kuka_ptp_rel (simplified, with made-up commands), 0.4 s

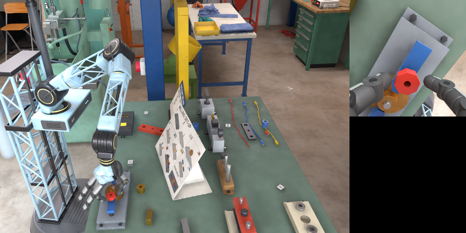R joints 4 58 -64 100 56 61 52, 525 -503 100, -4 -4 -100, -76 -64 6, 48, tips 0 -37 176, 30 124 158, 0 35 178, -30 124 158. Torso joints 557. Base. Camera 961 -1431 1103, -13 84 -53, 99 14 -2

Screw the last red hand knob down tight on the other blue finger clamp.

PTP_REL {A1 3.08, A2 -5.48, A3 6.64, A4 1.63, A5 -4.40, A6 -6.40, A7 -35.03}
GRIP(48.2)
SET_ring({ring_x 0.0, ring_y 1.2, ring_z -1.3})
SET_torso({t1 -1.0})
